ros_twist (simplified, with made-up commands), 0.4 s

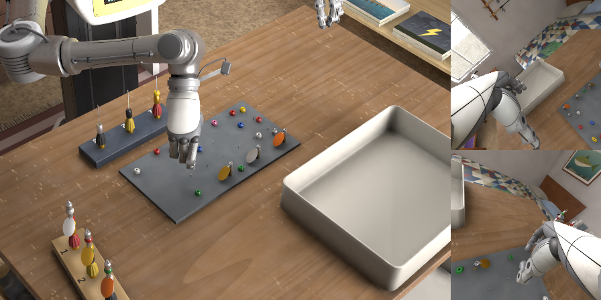R 744 -193 95, 5 4 -100, 79 -61 1, 12, tips 16 30 122, 18 71 124, 6 47 80, -11 43 72. L 678 136 323, 0 0 -100, -100 0 0, 104, tips 9 10 133, 25 -112 135, 6 -113 135, -11 -113 131. Camera 1686 -809 1203, -58 43 -69, 56 83 5

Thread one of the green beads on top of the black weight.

right_twist: {linear: {x: 0.050, y: -0.010, z: -0.112}, angular: {x: 0.00, y: -0.01, z: -0.17}}
right_gripper: {position: 0.012}
right_thumb: {thumb_x: 0.000, thumb_y: 0.000, thumb_z: 0.000}
right_index: {index_x: 0.000, index_y: 0.000, index_z: 0.000}
right_middle: {middle_x: 0.000, middle_y: 0.000, middle_z: 0.000}
right_ring: {ring_x: 0.000, ring_y: 0.000, ring_z: 0.000}
left_twist: {linear: {x: 0.000, y: 0.000, z: 0.000}, angular: {x: 0.00, y: 0.00, z: 0.00}}
left_gripper: {position: 0.104}
left_thumb: {thumb_x: 0.000, thumb_y: 0.000, thumb_z: 0.000}
left_index: {index_x: 0.000, index_y: 0.000, index_z: 0.000}
left_middle: {middle_x: 0.000, middle_y: 0.000, middle_z: 0.000}
left_ring: {ring_x: 0.000, ring_y: 0.000, ring_z: 0.000}
